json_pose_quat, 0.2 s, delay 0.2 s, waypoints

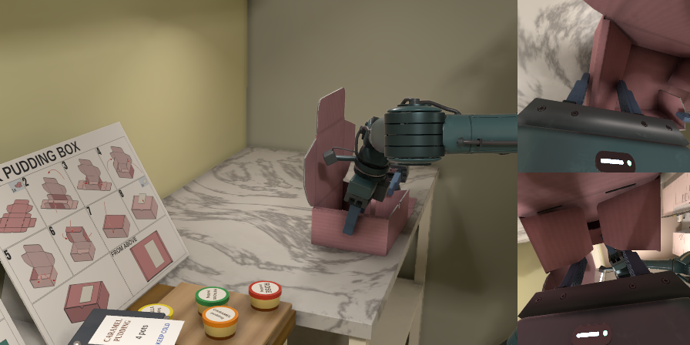R 452 -93 81, 4 97 -24, -100 4 0, 65. L 460 82 56, 25 -16 -95, -7 -99 15, 50. Base. Camera 190 1359 549, 34 -90 -29, -93 -36 1
{"right": {"position": [0.452, -0.093, 0.081], "rotation": [0.445, -0.545, 0.567, 0.429], "gripper": 0.065}, "left": {"position": [0.460, 0.082, 0.056], "rotation": [0.080, 0.988, -0.026, 0.128], "gripper": 0.050}, "base": [0.000, 0.000, 0.000]}

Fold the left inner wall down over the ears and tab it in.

{"right": {"position": [0.455, -0.094, 0.070], "rotation": [0.442, -0.550, 0.569, 0.422], "gripper": 0.064}, "left": {"position": [0.465, 0.084, 0.037], "rotation": [0.014, 0.986, -0.028, 0.162], "gripper": 0.046}}
